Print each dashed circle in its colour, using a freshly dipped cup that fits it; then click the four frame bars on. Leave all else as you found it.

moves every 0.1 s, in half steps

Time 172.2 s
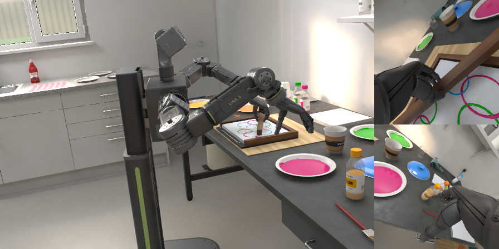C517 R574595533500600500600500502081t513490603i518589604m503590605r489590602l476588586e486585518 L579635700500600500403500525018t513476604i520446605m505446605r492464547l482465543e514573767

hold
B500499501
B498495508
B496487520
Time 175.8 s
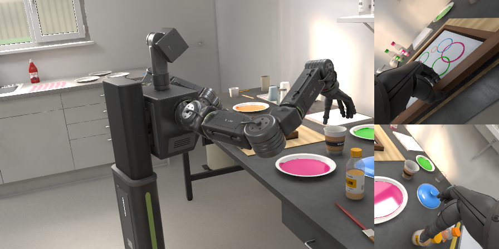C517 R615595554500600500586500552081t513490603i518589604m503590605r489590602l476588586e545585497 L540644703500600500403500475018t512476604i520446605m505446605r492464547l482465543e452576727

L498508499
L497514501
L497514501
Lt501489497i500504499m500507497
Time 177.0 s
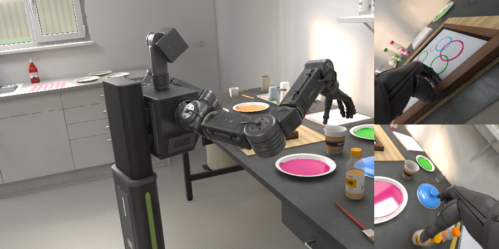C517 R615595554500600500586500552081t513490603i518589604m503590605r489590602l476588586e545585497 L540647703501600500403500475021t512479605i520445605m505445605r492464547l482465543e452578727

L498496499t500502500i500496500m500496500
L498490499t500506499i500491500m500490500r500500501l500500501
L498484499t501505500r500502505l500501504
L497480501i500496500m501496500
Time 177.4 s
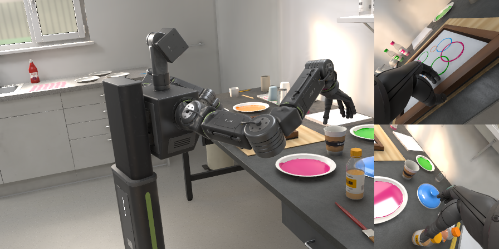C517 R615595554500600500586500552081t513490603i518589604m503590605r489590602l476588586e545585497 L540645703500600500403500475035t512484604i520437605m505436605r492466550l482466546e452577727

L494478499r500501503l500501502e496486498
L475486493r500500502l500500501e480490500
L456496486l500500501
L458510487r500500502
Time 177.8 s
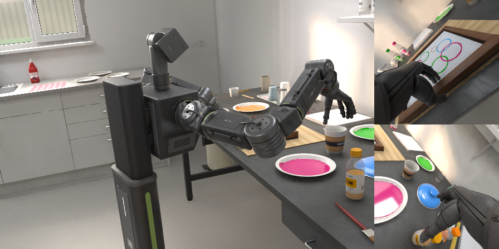C517 R615595553500600500586500552081t513490603i518589604m503590605r489590602l476588586e545585497 L536643702501600500403501475035t513484605i520437605m506437605r492466553l481466547e448576727

L475516493r500500503l501501503
L490522498499500502500r500500502
L497524501l500500501
L496530500l500500501
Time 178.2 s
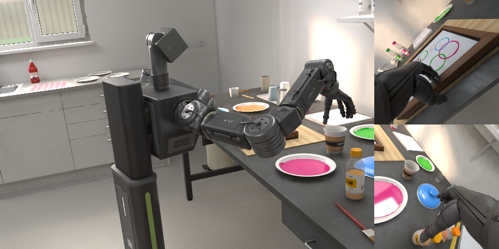C517 R615595553500600500586500552081t513490603i518589604m503590605r489590602l476588586e545585497 L534645701502600500403502475034t513484605i519437604m505437604r492466555l482467550e446577727

L496534500m500499501
hold
L495532502i501499502m500499502
hold
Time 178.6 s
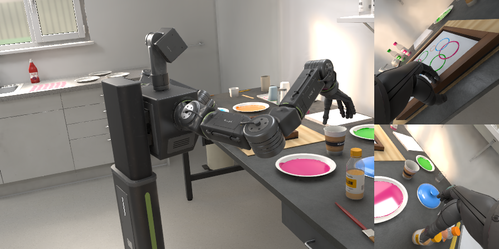C517 R615595553500600500586500552081t513490603i518589604m503590605r489590602l476588586e545585497 L535645701504600500403504475034t513484605i519438604m505438604r492466555l482467550e446578727

L495530502m500498503
L493520501
L493510501
L496500500i502498502
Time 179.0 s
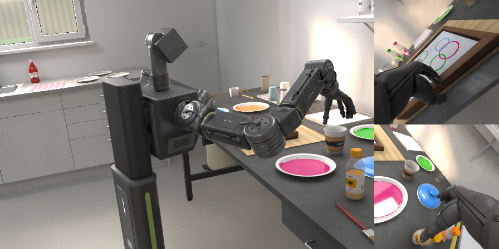C517 R615595553500600500586500552081t513490603i518589604m503590605r489590602l476588586e545585497 L534645701503600500403502475035t513484605i519437605m505437605r492466555l482467550e446578727

L497490501m500498502
L497476501
L497464501
L496462498i499501499m500501499
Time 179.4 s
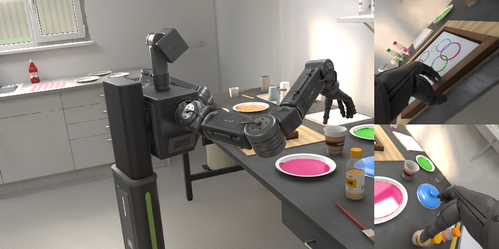C517 R615595554500600500586500552081t513490603i518589604m503590605r489590602l476588586e545585497 L534641701500600500403500475036t513484605i521436607m505435607r492466555l482467550e445577727

L496470498
L498482499
L499490502e503490499
hold
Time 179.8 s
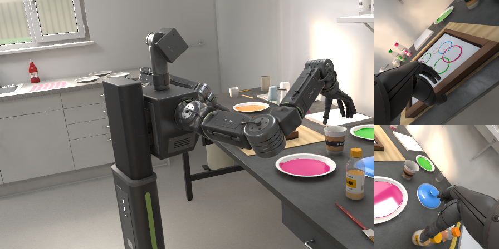C517 R615595554500600500586500552081t513490603i518589604m503590605r489590602l476588586e545585497 L534637701500600500403500475035t513484605i520437606m505437606r492466555l482467550e445575727

L498498499
hold
hold
hold
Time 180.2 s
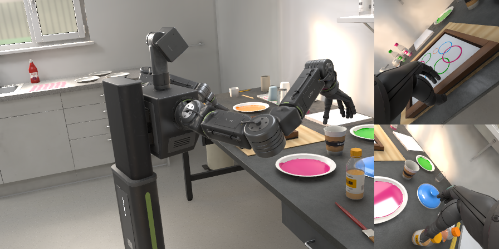C517 R615595554500600500586500552081t513490603i518589604m503590605r489590602l476588586e545585497 L534637701500600500403500475035t513484605i520437606m505437606r492466555l482467550e445574727

L491492509t500505500i500495500m500495500
L485482522t500510500i500490500m500490500
L473466543503502499500t500515500i500485500m500485500
L464450563t500513499i500487499m500487499
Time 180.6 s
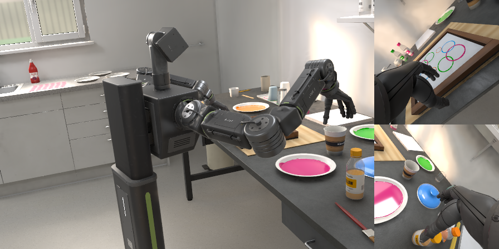C517 R615595554500600500586500552081t513490603i518589604m503590605r489590602l476588586e545585497 L531634706500600500403500475059t513496605i520424606m505424606r492466555l482467550e440575727

L454438578500502500500
L450432587500504500500t500504500
L446430592
L446430592500504500500
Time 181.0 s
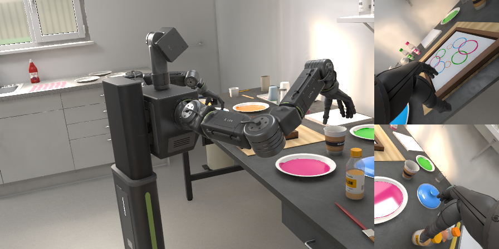C517 R615595554500600500586500552081t513490603i518589604m503590605r489590602l476588586e545585497 L523622721500600500403500477070t513502605i520419605m505419605r492466555l482467550e426578725

L446428592500504500500
L448428591
L450432587500504500500
L454438580
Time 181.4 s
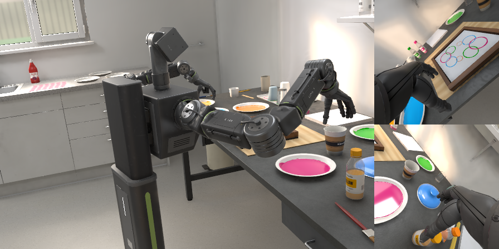C517 R615595554500600500586500552081t513490603i518589604m503590605r489590602l476588586e545585497 L514610737501600500402501479070t513502605i520419605m505419605r492466555l482467550e419580722

L463452560
L474466541502502501500
L485480522
hold
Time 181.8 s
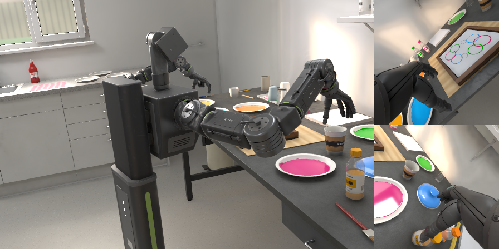C517 R615595554500600500586500552081t513490603i518589604m503590605r489590602l476588586e545585497 L510604744501600500402501481070t513502605i520419605m505419605r492466555l482467550e418580722

hold
hold
L498500499
hold
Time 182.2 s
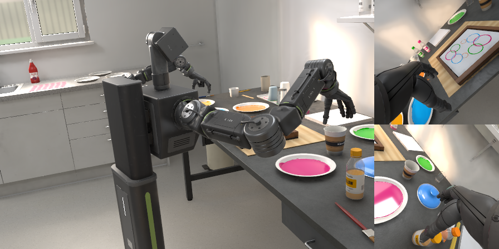C517 R615595554500600500586500552081t513490603i518589604m503590605r489590602l476588586e545585497 L510604744500600500402500481070t513502605i520419605m505419605r492466555l482467550e418580722

hold
L499500497
hold
hold
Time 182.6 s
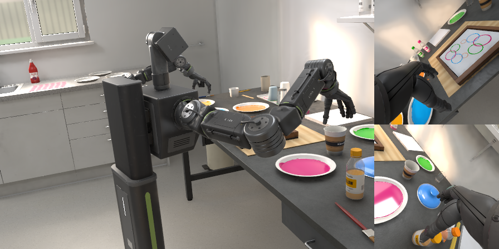C517 R615595554500600500586500552081t513490603i518589604m503590605r489590602l476588586e545585497 L510604744500600500402500481070t513502605i520419605m505419605r492466555l482467550e418580722

hold
hold
hold
hold
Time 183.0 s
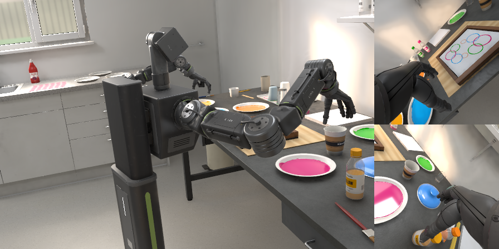C517 R615595554500600500586500552081t513490603i518589604m503590605r489590602l476588586e545585497 L510604744500600500402500481070t513502605i520419605m505419605r492466555l482467550e418580722

hold
hold
hold
hold
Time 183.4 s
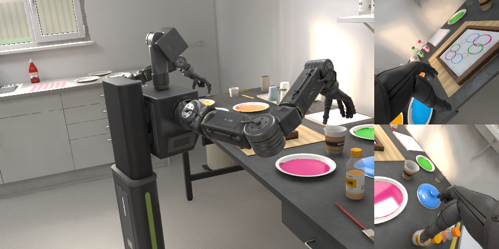C517 R615595554500600500586500552081t513490603i518589604m503590605r489590602l476588586e545585497 L510604744500600500402500481070t513502605i520419605m505419605r492466555l482467550e418580722

hold
hold
hold
hold
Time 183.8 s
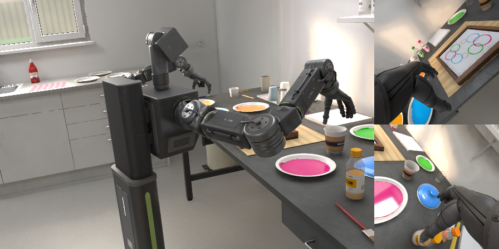C517 R615595554500600500586500552081t513490603i518589604m503590605r489590602l476588586e545585497 L510604744500600500402500481070t513502605i520419605m505419605r492466555l482467550e418580722

done
